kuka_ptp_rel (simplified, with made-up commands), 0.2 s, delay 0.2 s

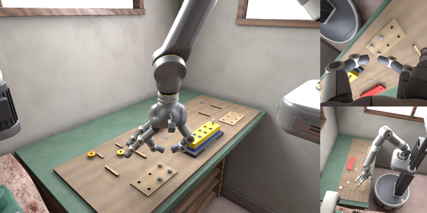R joints -22 38 20 120 -36 32 8, 409 293 103, 0 -1 -100, 67 74 0, 20, tips 0 -23 157, 30 124 157, 0 20 160, -30 124 157. Torso joints 824. Base. Camera -1 708 516, 67 -62 -40, -68 -73 0

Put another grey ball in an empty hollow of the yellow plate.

PTP_REL {A1 -2.16, A2 2.60, A3 -1.26, A4 -1.48, A5 -0.48, A6 -1.50, A7 2.12}
GRIP(20.2)
